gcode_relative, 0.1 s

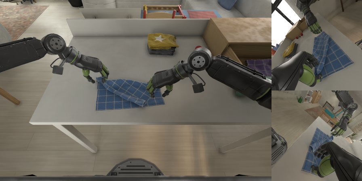R 415 -102 905, 1 1 -100, 3 100 2, 33, tips 15 23 124, 21 71 125, 4 72 125, -13 72 122, -27 74 109. L 487 179 918, 1 0 -100, -18 98 0, 32, tips 16 -26 123, 21 -73 125, 4 -74 124, -12 -73 121, -27 -74 109. Base. Head 0 54. Camera 97 0 1377, 59 0 -81, 0 -100 0

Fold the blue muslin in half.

T1 G91 G1 X-0.9 Y-0.6 Z-1.1 A0.0 B0.0 C0.0 S33.7
T2 G91 G1 X-13.8 Y-3.2 Z0.1 A0.0 B-0.1 C-0.2 S27.3
